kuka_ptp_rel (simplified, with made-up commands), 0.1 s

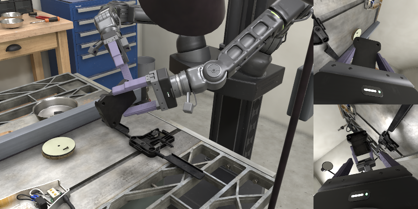R joints 45 71 82 98 121 -32 85, 636 49 191, 39 83 -39, -51 -16 -84, 96. L joints 31 37 26 98 80 28 149, 712 125 155, 70 -65 -31, 39 -1 92, 76. Torso joints 555. Camera 1211 740 567, -63 -61 -47, -70 71 2

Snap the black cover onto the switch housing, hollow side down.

R: PTP_REL {A1 -0.98, A2 0.89, A3 1.37, A4 -2.97, A5 2.84, A6 -5.58, A7 -2.45}
L: PTP_REL {A1 -1.12, A2 -1.31, A3 -1.13, A4 0.70, A5 -2.52, A6 -1.16, A7 -0.20}
L: GRIP(66.1)
